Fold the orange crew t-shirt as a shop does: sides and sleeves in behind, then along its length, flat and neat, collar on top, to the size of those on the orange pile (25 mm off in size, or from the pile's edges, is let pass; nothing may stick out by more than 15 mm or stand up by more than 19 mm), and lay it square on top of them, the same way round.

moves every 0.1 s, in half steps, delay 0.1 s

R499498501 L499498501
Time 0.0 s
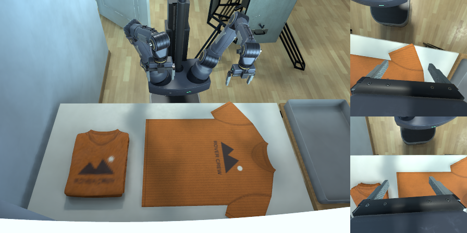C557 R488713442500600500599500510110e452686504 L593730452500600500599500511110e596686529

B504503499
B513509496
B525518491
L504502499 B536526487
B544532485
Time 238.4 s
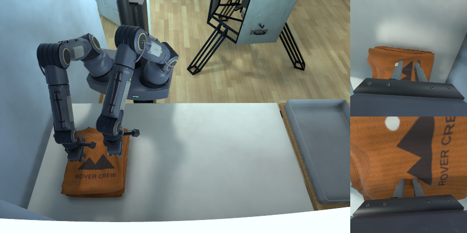C557 R394763355500600500503500400022e393644406 L445729349500600500504500400031e464629413

R500462503
R500440508
R502426513
R502414521
R502410530
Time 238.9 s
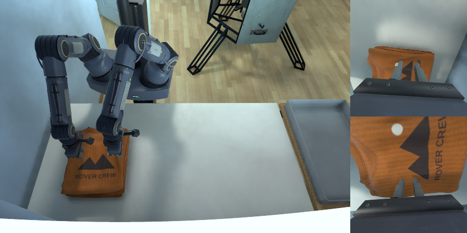C557 R394752356500600500503500400022e392637412 L445729349500600500504500400031e464629413

R504412537
R504426540
R504440540
R504458534
R502478521
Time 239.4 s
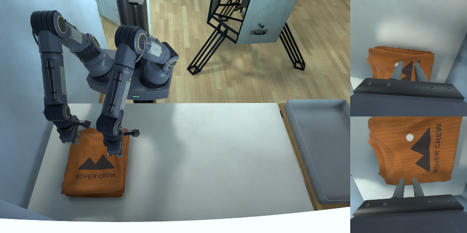C557 R395732365500600500503500400022e391624426 L445729349500600500504500400031e464629413

hold
hold
hold
R501498501
R500498500 L500502503500500500497
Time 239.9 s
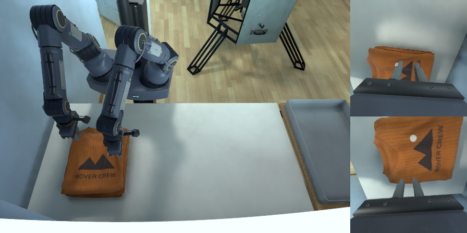C557 R395729367500600500503500400022e390622429 L445729349500600500504500400031e464629413

R498498490 L496514501
R495498482 L490530502
R494498472 L486546503
R492498465 L485554505
R492498462 L485560505500500500496
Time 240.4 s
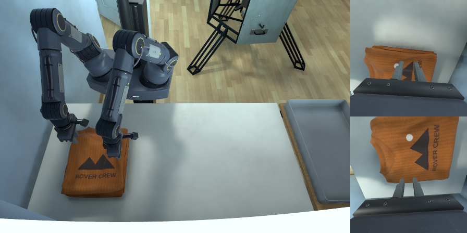C557 R394729362500600500503500400022e390623427 L443737349500600500504500400028e462632411

R492498459 L484562502499500501494
R489498456 L486562500
R489498454 L489556500
R489498454 L490548502
R491498455 L493542504e481530488
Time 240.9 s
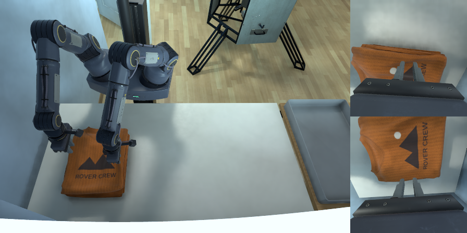C557 R391729350500600500503500400022e390629419 L439753349500600500504500400022e457641405

R489498456 L497538503
R491498458 L500538503
R492498462 L501532501
R494498463 L501526501
R494498469 L500514500
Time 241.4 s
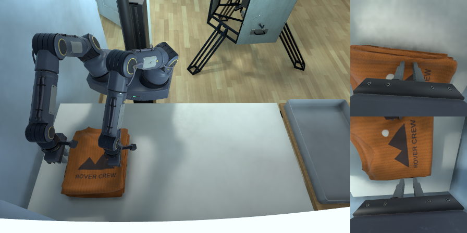C557 R389729339500600500503500400022e390638412 L438762349500600500504500400022e454647402

R494498475 L500502503
L499472510
R500498497 L496450521
L487454546
L480478564
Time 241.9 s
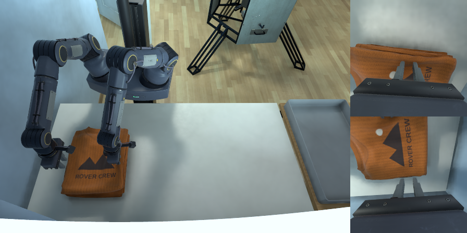C557 R388729334500600500503500400022e390642408 L438757351499600500504500400022e455644404

L481510560
L488532541
L495538523
L499530510
L500516503
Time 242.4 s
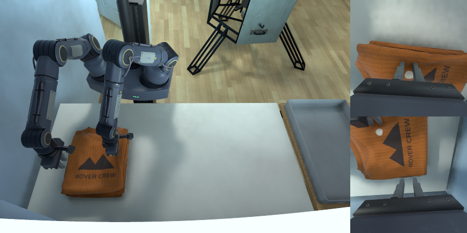C557 R387729334500600500503500400022e390642408 L434762362500600500504500400022e451641408

L500500503
L494472506
L488450513e494474530
L467456526e481478537
L451480539
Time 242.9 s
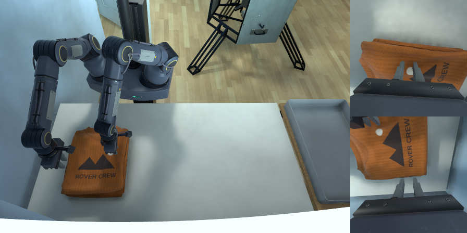C557 R388729334500600500503500400022e390642408 L432757364500600500504500400022e451640411

L454510536
L469532526
L485536513
L494528506
L500514503
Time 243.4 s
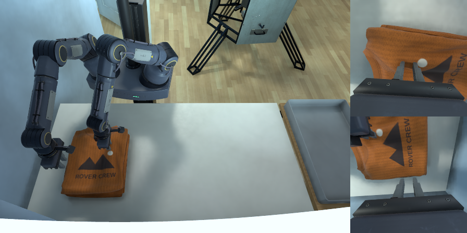C557 R387729334500600500503500400022e390642408 L423762370500600500504500400022e444641415

L501502504
L503476508
L503454517
L504458537
L504480551
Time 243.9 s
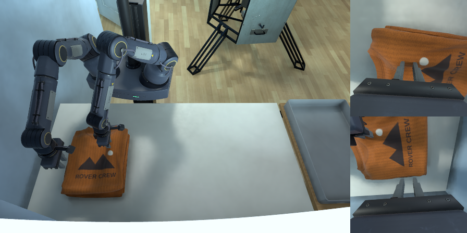C557 R387729334500600500503500400022e390642408 L423757372499600500504500400022e445639417

L504510548
L504532534
L502538518
L502530507
L500516503
